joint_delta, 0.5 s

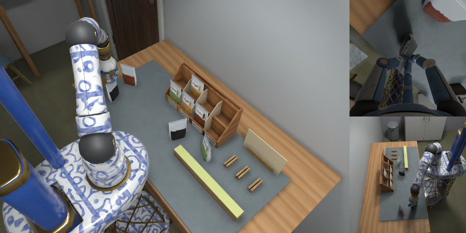R joints -57 44 -2 88 2 47 122, 352 438 137, 0 1 -100, 39 -92 -1, 0, tips 0 -10 147, 6 4 147, -6 4 146. Torso joints 565. Base. Camera -55 -486 1078, 41 45 -79, 74 -67 0

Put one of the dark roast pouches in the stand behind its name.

R536448513534490520423500t500511494i486491491m512492491 B500500500
